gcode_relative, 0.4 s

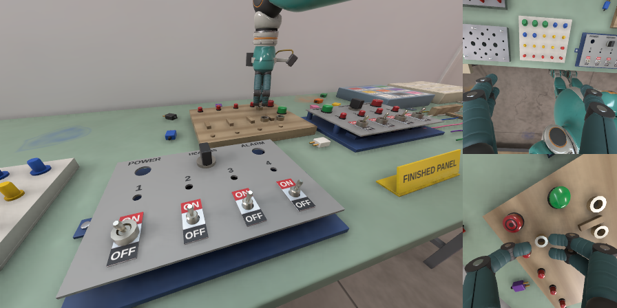R 641 -260 37, 0 0 -100, -91 42 0, 24, tips 0 -21 129, 12 20 131, -12 20 130. L 306 315 391, 0 0 -100, 0 -100 0, 126, tips 0 75 145, 12 -74 147, -12 -74 147. Base. Head -18 33. Camera 193 -27 182, 80 -26 -55, -30 -95 0

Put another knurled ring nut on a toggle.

T1 G91 G1 X-0.1 Y-0.6 Z-13.6 A-0.1 B-0.2 C0.2 S23.2
